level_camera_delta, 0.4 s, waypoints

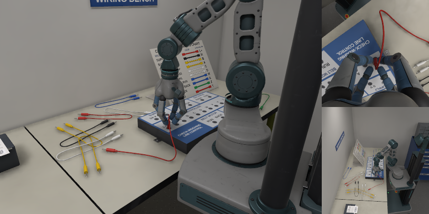R 31 410 818, 0 100 0, -85 0 53, 24, tips 0 -22 157, 21 0 157, 0 21 157, -22 0 157. Base. Camera 1317, 0 41 91, 100 0 0

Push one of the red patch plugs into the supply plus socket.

R500484500500500500503t500500500i502500500m500502500r498500500 B500500500
